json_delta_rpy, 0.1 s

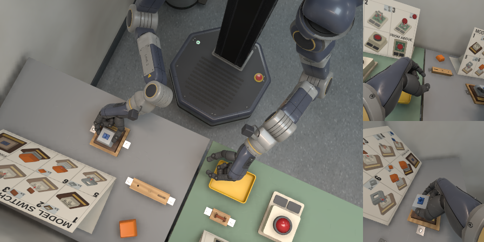R 586 -163 52, 76 8 -64, 11 -99 0, 26, tips 16 17 124, 14 72 125, 6 45 63, -10 43 56, -22 41 51. L 501 172 127, 35 -68 -64, -89 -46 0, 11, tips 15 -28 124, 15 -65 125, 7 -43 74, -10 -40 66, -21 -39 60. Base. Camera 594 125 1171, -15 -9 -98, -53 85 0

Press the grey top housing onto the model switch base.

{"right": {"grip": 0.12}, "left": {"grip": 0.11}}
